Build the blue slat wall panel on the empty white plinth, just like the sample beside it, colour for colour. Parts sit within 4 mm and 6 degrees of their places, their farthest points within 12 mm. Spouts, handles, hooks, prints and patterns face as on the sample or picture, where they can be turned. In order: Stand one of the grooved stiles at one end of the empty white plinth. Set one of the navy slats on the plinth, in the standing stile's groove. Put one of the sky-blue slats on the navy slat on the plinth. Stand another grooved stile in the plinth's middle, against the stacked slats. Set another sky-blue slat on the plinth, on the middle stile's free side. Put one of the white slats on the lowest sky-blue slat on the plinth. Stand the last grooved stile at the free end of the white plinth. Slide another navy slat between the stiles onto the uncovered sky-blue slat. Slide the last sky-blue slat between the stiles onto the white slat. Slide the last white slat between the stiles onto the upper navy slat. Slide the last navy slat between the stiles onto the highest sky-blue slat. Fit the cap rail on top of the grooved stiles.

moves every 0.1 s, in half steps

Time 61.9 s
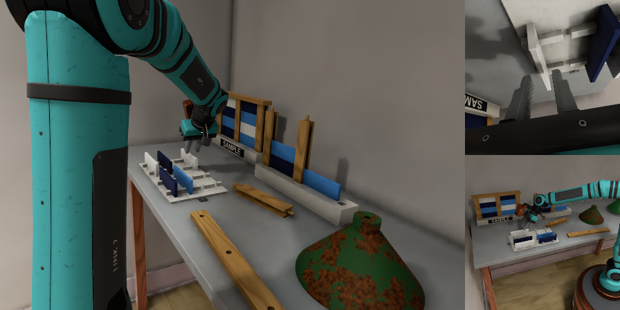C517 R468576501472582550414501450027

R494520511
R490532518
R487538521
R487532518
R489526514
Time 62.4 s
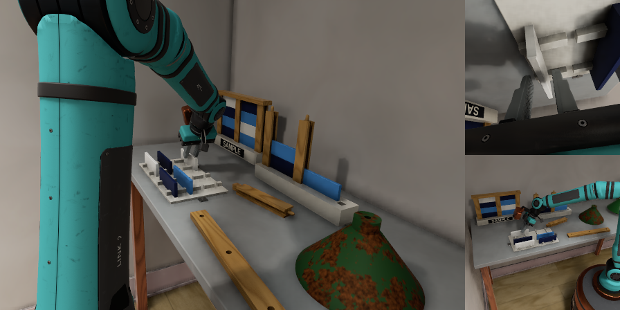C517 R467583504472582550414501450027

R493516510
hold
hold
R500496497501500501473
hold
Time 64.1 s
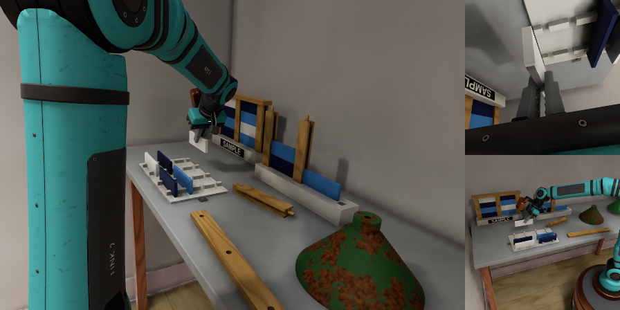C517 R476565498471581550414500449008

R602428426
R603434425
R605436424
R606438425
R606438425
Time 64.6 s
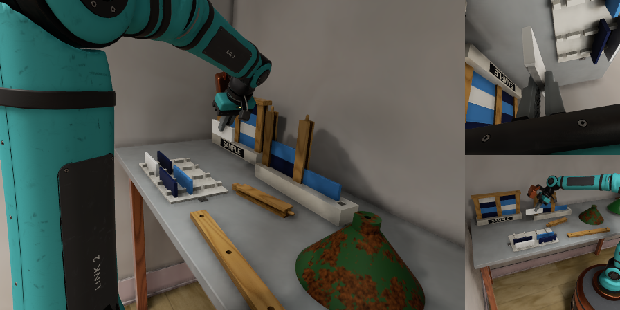C517 R497552483471581550414500449008

R606438425
R606442425
R606442425
R607442424
R609444425
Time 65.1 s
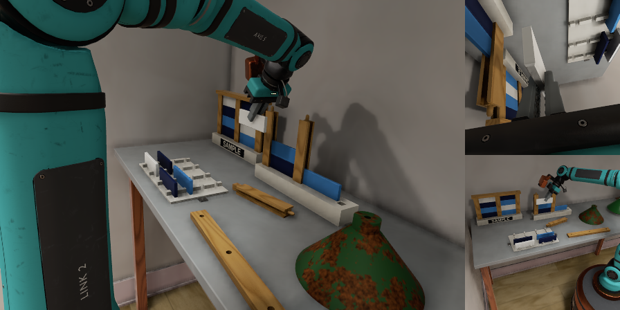C517 R518540469471581550414500449008

R609444425
R609446425
R609448425
R610450424
R612452425
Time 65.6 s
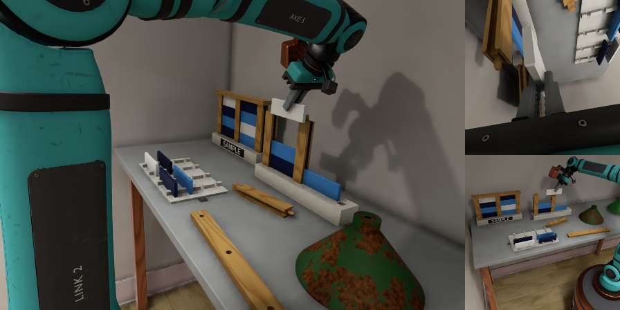C517 R540530454471581551414500449008

R612458428
R603472433
R588486443
R559506460
R534522477
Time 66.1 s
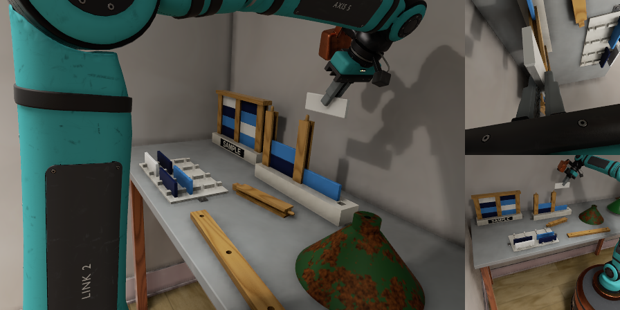C517 R560525441471581550414500449008

R513522490
hold
hold
hold
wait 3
R494498500
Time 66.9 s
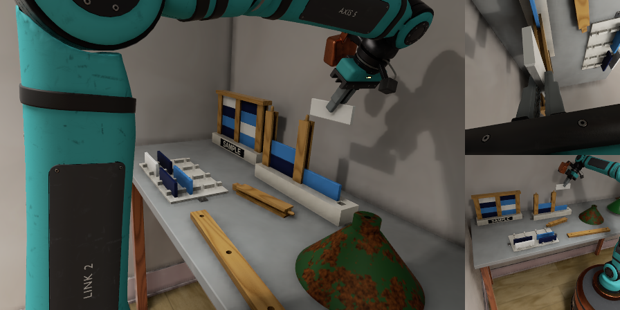C517 R561528440471582550414500450008

R493498501
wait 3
R499496499
hold
R499502499
R499512499499500501500
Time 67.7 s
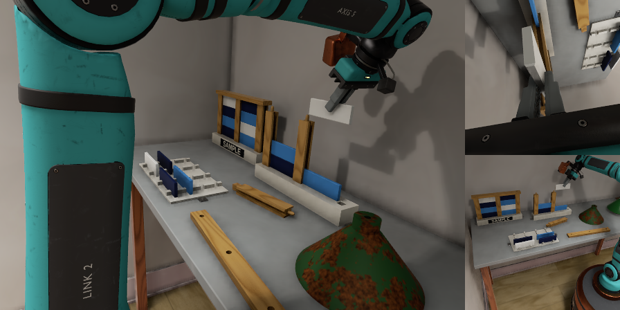C517 R561528440471582550414501449008

R499520499
R499524499
R499526499499500499500
R499528499
R499538499
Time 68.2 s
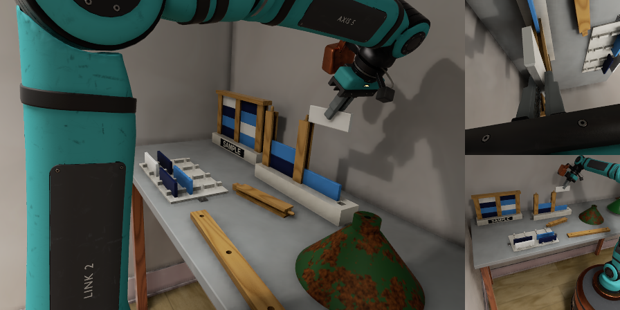C517 R561533440471582549414500449008

R499556499
R499576499
R497592500
R497600500
R497604500
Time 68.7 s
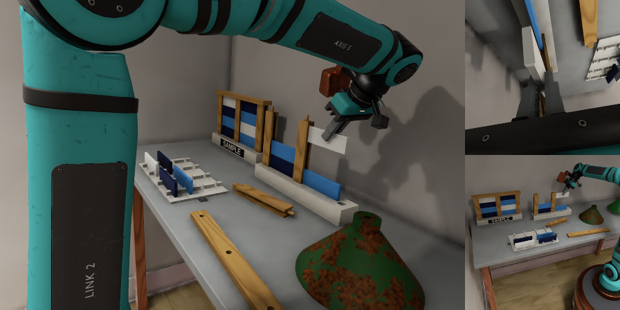C517 R561548440471582549414500449008

R499594499
R499578499
R499556499
R499540499
R499524499
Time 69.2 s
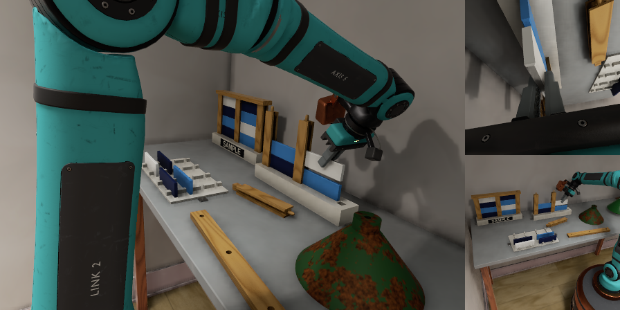C517 R561564440471582549414500449008

hold
hold
hold
R497500500500500500516
hold
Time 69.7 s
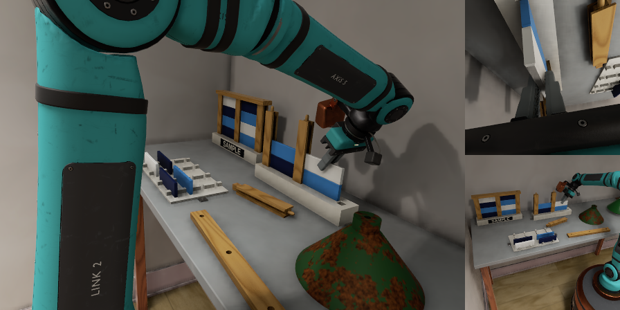C517 R561565440471582550414500450020

hold
hold
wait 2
R499480499
R497462497
R492444494
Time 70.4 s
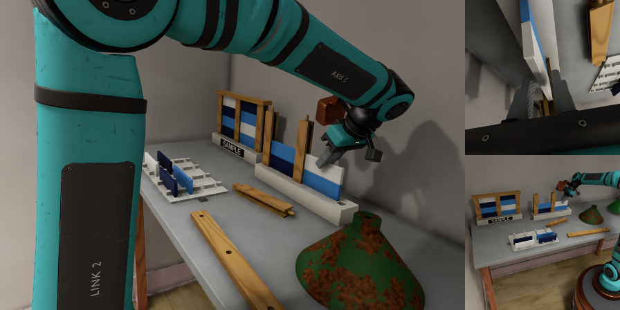C517 R561562440471582550414500450024

R482438490501498501500
R456448476503494503500
R429464460506488503536
R405496448507484504500
R398530446508482506500
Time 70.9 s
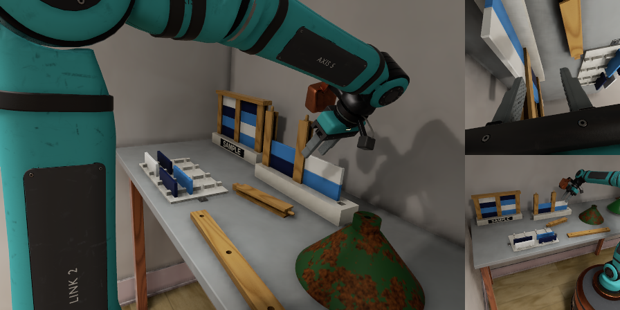C517 R550555434467580550417500444057

R408568456510482507500
R424594469510482507500
R439608485507482507500
R450610496506482506500
R462590507504488504500
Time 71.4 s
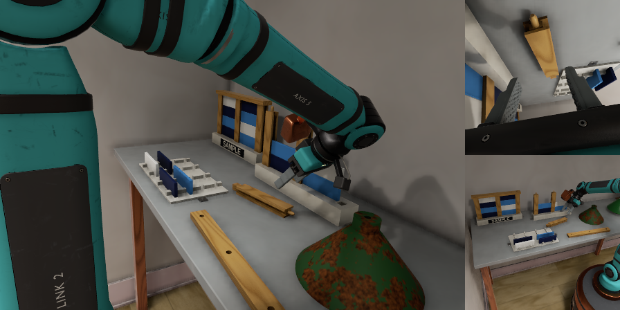C517 R536575429457575550424500434060

R470566513503492503500
R482534510
R490514507
hold
hold
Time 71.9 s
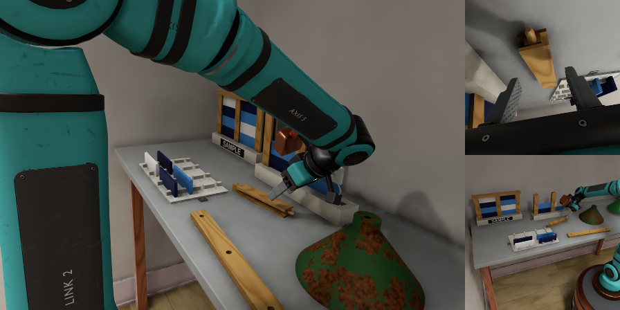C517 R533581431455574549426500433060

R499498499
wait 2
R490510507
R483524517
R475538525
R473544527
R475540525
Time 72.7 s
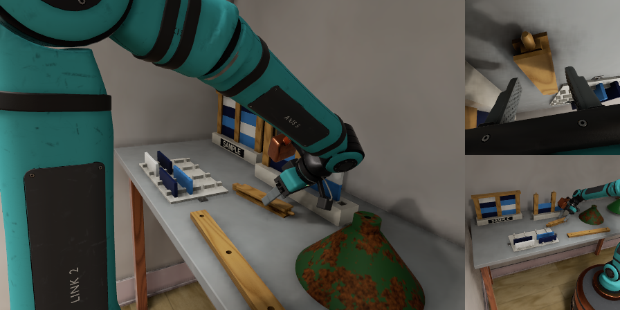C517 R530587435455574549426500433060

R479532521
R487518513
hold
hold
R499498499501500499460
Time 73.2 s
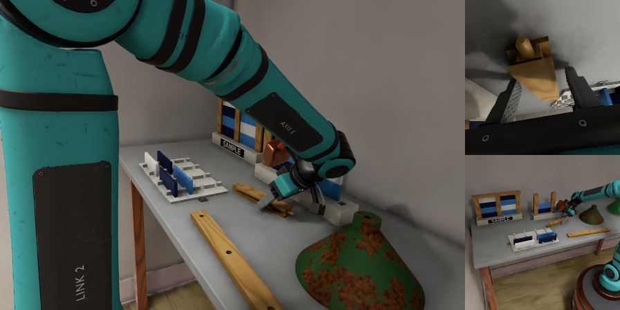C517 R528591437455574549426500433060

R499498499501500499460
R499498499500500500460
R499498499500500500466
hold
hold
R499478499
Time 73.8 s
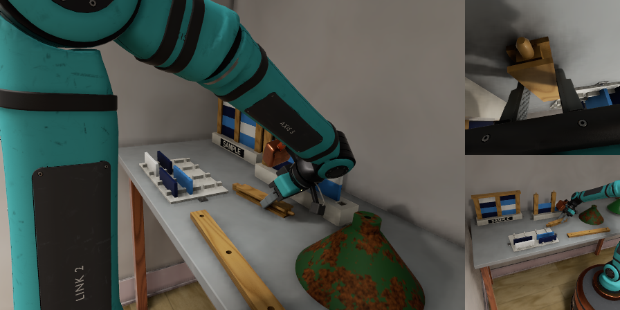C517 R528591437455574550426500433034

R501458499500498497500
R510436493499492487500
R517428486497484475500
R524428482496478465500
R527430476494474460500
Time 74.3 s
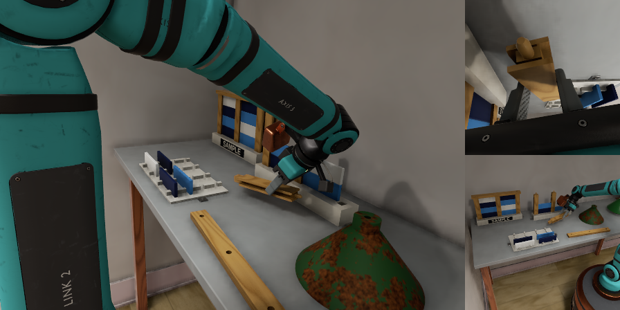C517 R531579435462581545433509427034

R528434475494474458500
R530434473494474458500
R530434470493474456500
R530436470491474458500
R531436469491474458500
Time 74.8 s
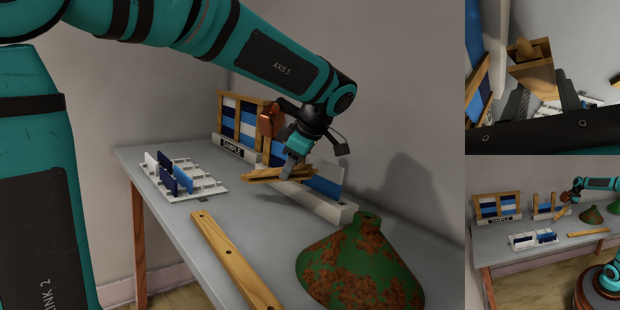C517 R537566430480592535452522415034

R531436469493474459500
R531436469494474458500
R532436467494474458500
R532436467494474458500
R532436467494474458500
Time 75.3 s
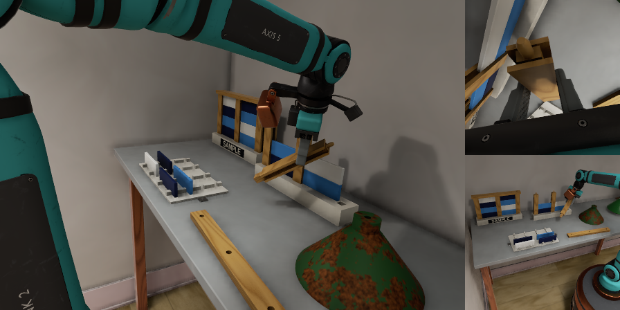C517 R544554424502596529476529407034

R532436467494474458500
R534436469493474456500
R537436469493474456500
R537436469491474458500
R540436469493474459500
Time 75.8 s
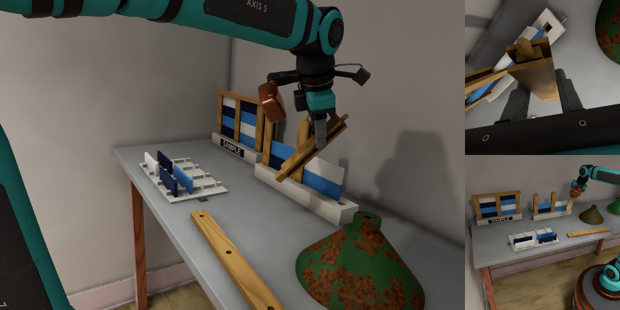C517 R551542417525593527503527404034

R540436469493474459500
R544436470494472458500
R547438473493474456500
R549442476493474456500
R554444480494474458500
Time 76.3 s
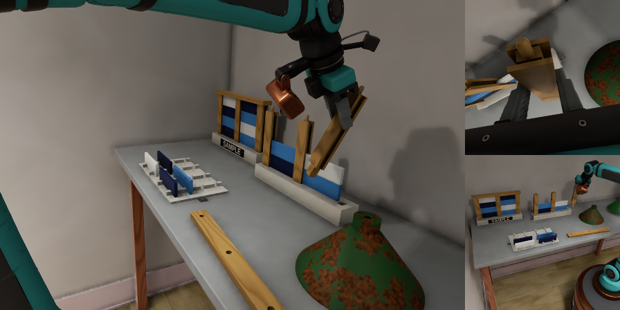C517 R560530412546584529528518406034

R561454487494474458500
R566462496494474458500
R566482510494474458500
R561498524494476460500
R538514535496482470500
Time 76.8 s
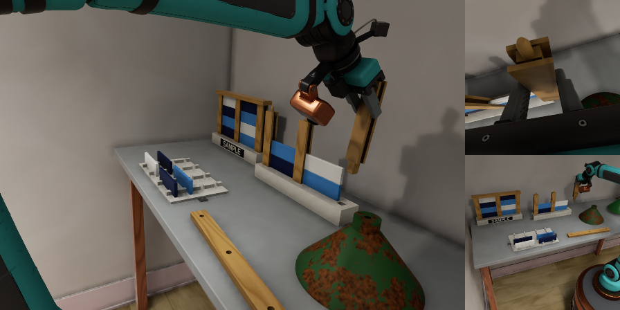C517 R573525413562570536547503412034

R518520538497490480500
R501518530
R496508516500498497500
hold
hold
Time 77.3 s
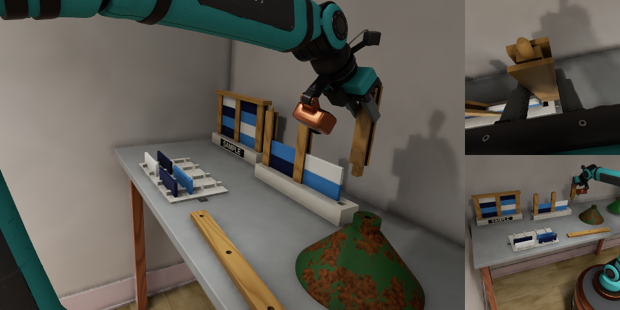C517 R574528418564567537550500414034

R499498499
hold
hold
hold
R500498497
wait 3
R492500508501500499500
R484504521
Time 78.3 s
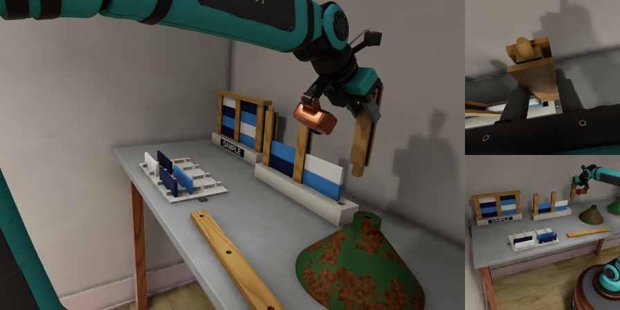C517 R575528418564567537550500414034

R479510530
R479514530
R484518521
R490520513
R496520504
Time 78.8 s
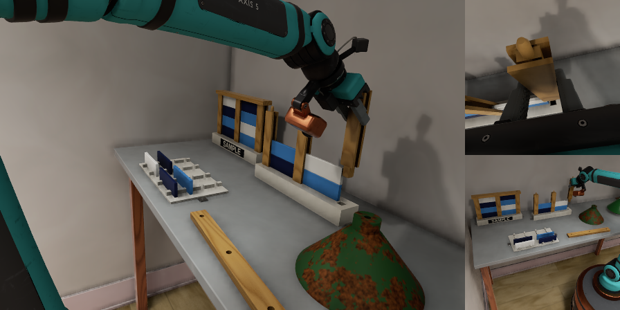C517 R571531423565566538550500414034

R497518500
R499516499
R499514499
hold
hold
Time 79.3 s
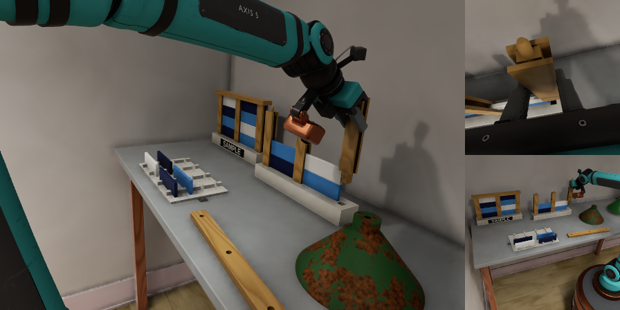C517 R571535424565566538550500414034

hold
hold
R499514499
R499530499
R499542499
R499542499
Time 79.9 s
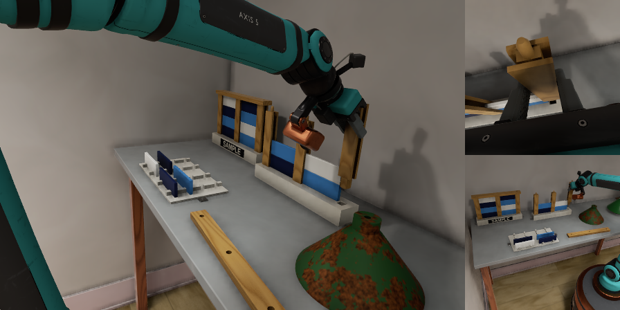C517 R571539424565566538550500414034

R497536497
R497528497
R499520499
R499516499
R499510499
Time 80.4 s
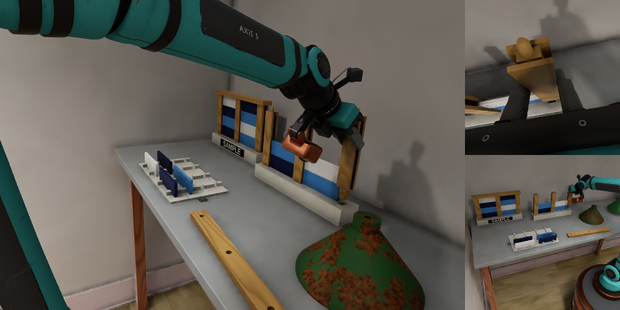C517 R571545423565566538550500414034

R499504499
hold
hold
R497504500
R496510501
R496516501
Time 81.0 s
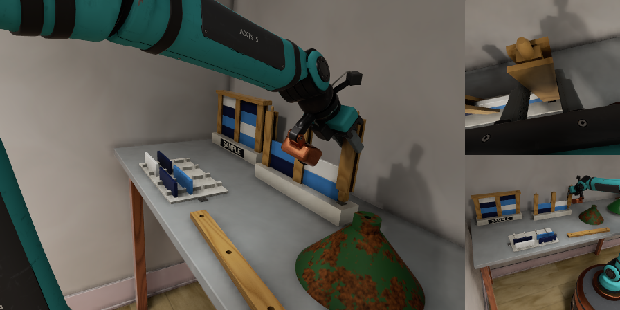C517 R571547424565566538550500414034

R496518501
R497520500
R499524499
R499528499
R500532500
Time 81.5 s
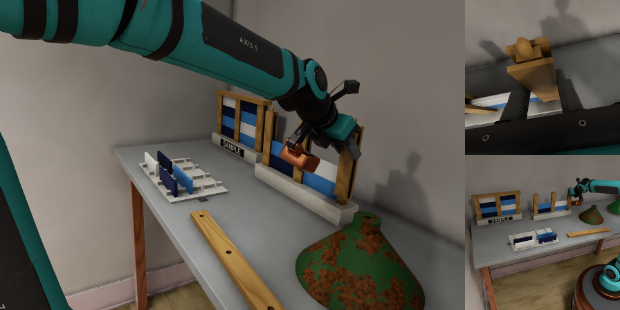C517 R571551424565566538550500414034

R500534500499500501500
R500530500
R501522499499500501500
hold
hold
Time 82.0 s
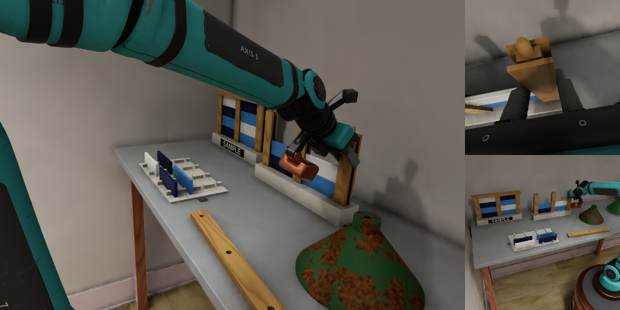C517 R571555424565566538550500414034

R499506499
R499502499500500500526
hold
hold
hold
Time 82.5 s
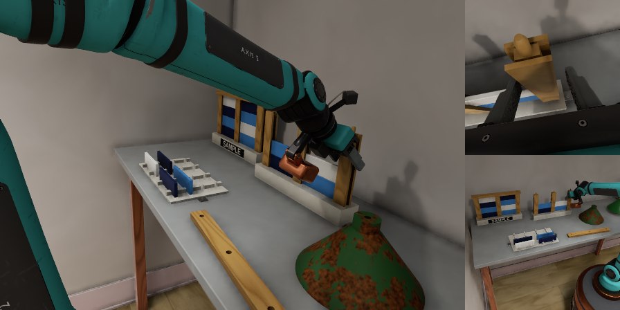C517 R571556424565566538550500414060

hold
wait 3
R484482490
R469468483499502501500
R441454475501508507500
R418452475504514516500
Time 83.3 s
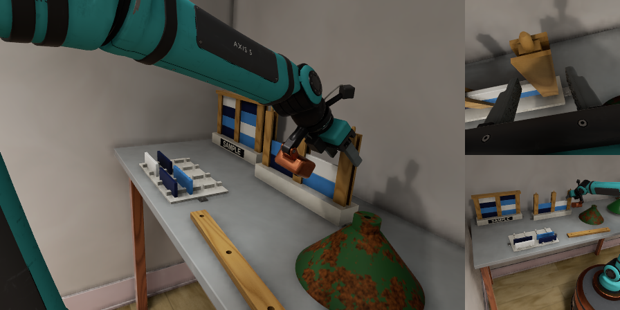C517 R567552422565567537550500413060

R405464485507522524500
R401480494509528531466
R401496506509532537500
R401506511510534538500
R400512516510534538500
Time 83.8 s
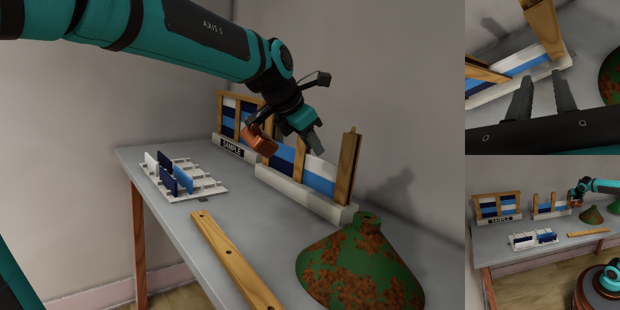C517 R548548421556577530531514406026

R400516518510534538500
R401518523511534540500
R402520524510534541500
R402522527510534541500
R402524527509534540500
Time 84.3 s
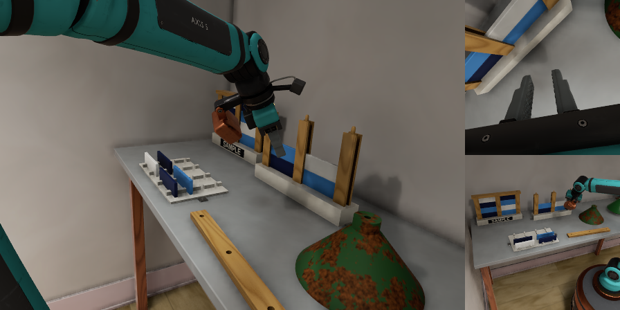C517 R528552425541588524503525403026

R402524530510534538500
R402524530510534538500
R404524531511532540500
R404524531511532540500
R404526531511534540500
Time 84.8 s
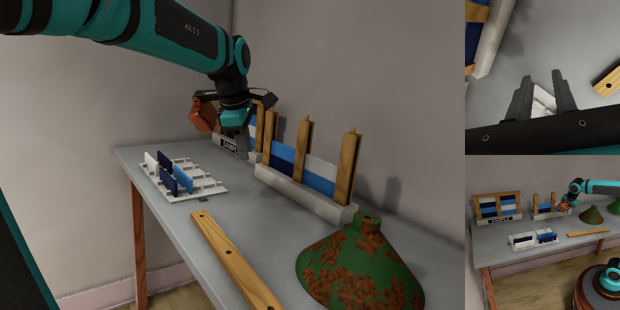C517 R509557432522595523474529408026

R404526531511534540500
R405526533511534540500
R405524533511534540500
R405526535511534540500
R405526535510534541500
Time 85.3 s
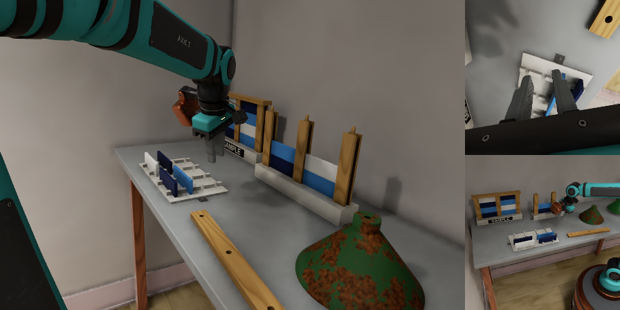C517 R490562438503596528446525420026

R407528537510534541500
R407526537511534540500
R410528537511534540500
R410530537511534540500
R410534540510532538500
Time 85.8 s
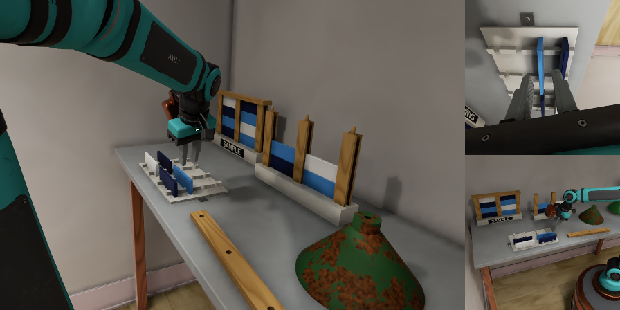C517 R472568446485592536424512437026

R414538541510530535500
R428542538507524527500
R449542531
R472532520503508508500
hold
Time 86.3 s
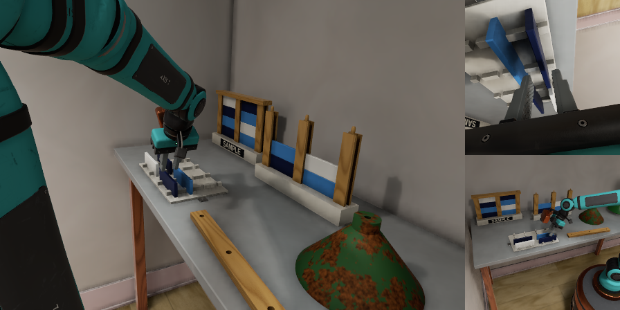C517 R459576453476587543414501449026

hold
hold
hold
R496510504
R493522510
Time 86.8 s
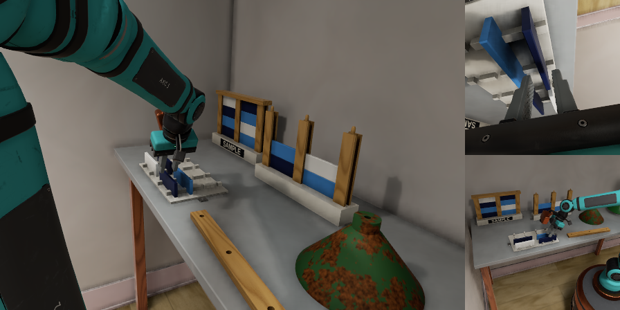C517 R458577454475587543414500450026

R489534517
R489540520501498501500
R489536517
R490530513
R493516507
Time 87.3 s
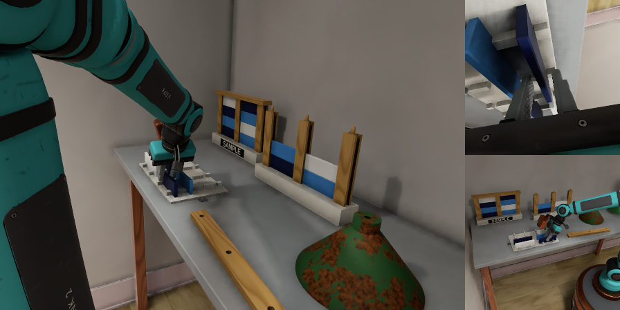C517 R456585457474586543414500449026

hold
hold
R501498499500500500474
hold
hold
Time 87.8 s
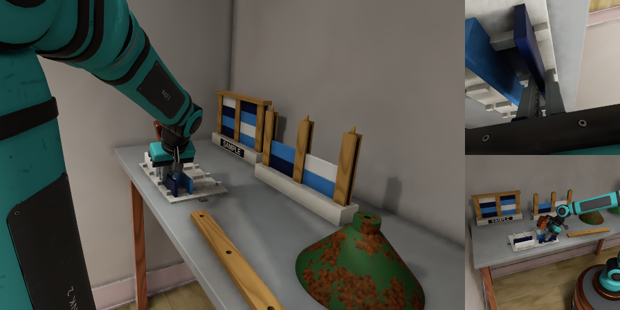C517 R456585458474586543414500449008

hold
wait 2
R499476499
R501454499
R518422501
R540402506
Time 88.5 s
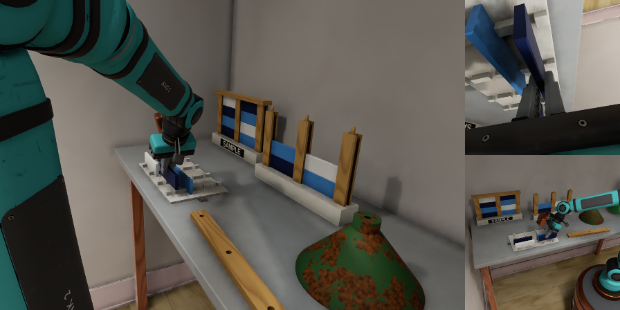C517 R457578458474586543414500449008

R569396513
R592396518
R609404524
R617408524
R622414525
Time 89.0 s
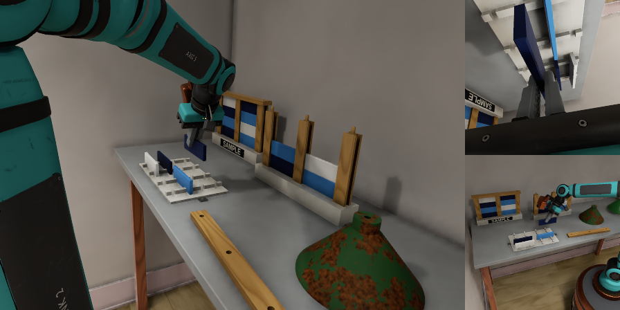C517 R476558462474586543414500449008

R622416525
R623418527
R624420528
R626422527
R627424528
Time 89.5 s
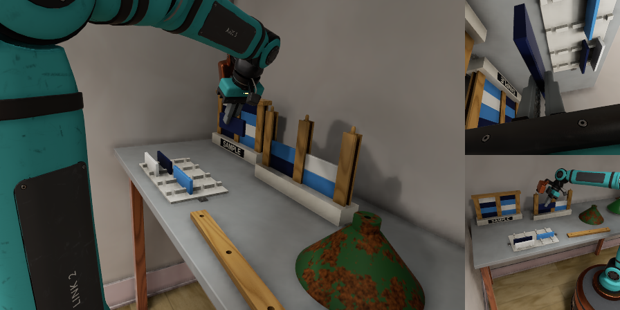C517 R501542468474586543414499449008

R627424528
R627426528
R629428527
R629432527
R619446525
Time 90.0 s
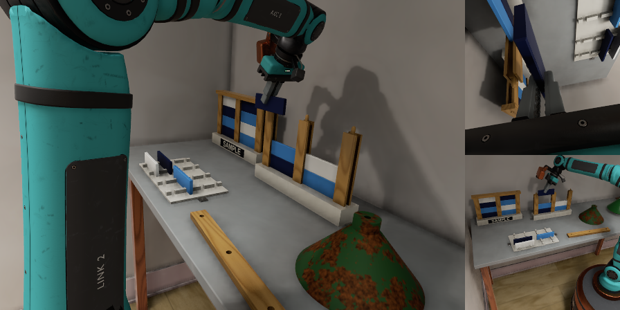C517 R527528474474586543414500449008

R603464524
R571492517
R540510508
R514516503
hold
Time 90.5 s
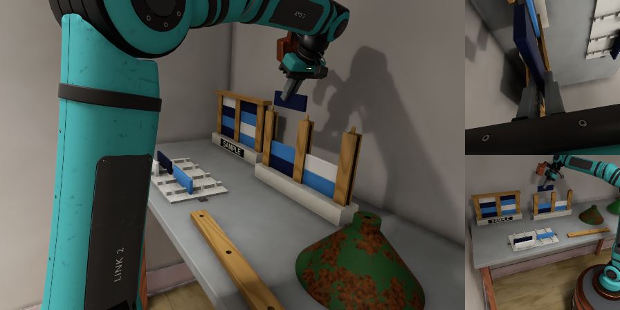C517 R539527477474586543414500449008

hold
hold
hold
R499510499500500497500
R499520499
R499528499
